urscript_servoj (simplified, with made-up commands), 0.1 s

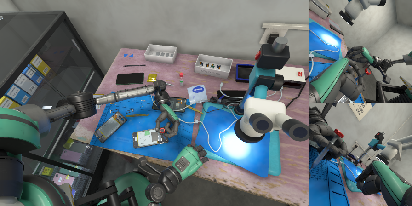R joints 24 21 -61 106 -42 -53 67, 495 46 49, 61 10 -79, 76 24 61, 0, tips 13 40 123, 21 48 125, 4 50 125, -12 51 122, -28 53 109. L joints 38 35 -37 60 127 -96 -19, 408 148 83, -81 -57 -14, -58 81 3, 0, tips 19 -38 106, 19 -54 107, 7 -45 63, -10 -43 56, -22 -41 51. Torso joints 245. Camera 362 -77 694, 13 52 -84, 88 -45 -15
right: servoj([0.4190, 0.3619, -1.0732, 1.8486, -0.7266, -0.9308, 1.1685])
right: rq_move(255)
right: set_thumb([0.013, 0.040, 0.123])
right: set_index([0.021, 0.048, 0.125])
right: set_middle([0.004, 0.050, 0.125])
right: set_ring([-0.012, 0.051, 0.122])
right: set_little([-0.028, 0.053, 0.109])
left: servoj([0.6641, 0.6095, -0.6540, 1.0538, 2.2203, -1.6763, -0.3343])
left: rq_move(255)
left: set_thumb([0.019, -0.038, 0.106])
left: set_index([0.019, -0.054, 0.107])
left: set_middle([0.007, -0.045, 0.063])
left: set_ring([-0.010, -0.043, 0.056])
left: set_little([-0.022, -0.041, 0.051])
set_torso([0.245])

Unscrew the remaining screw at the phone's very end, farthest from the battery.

right: rq_move(254)
right: set_thumb([0.015, 0.042, 0.123])
right: set_index([0.021, 0.051, 0.125])
left: servoj([0.6646, 0.6056, -0.6554, 1.0461, 2.2174, -1.6778, -0.3406])
left: set_thumb([0.021, -0.053, 0.097])
left: set_index([0.022, -0.040, 0.096])
left: set_ring([-0.011, -0.043, 0.056])
left: set_little([-0.021, -0.041, 0.052])
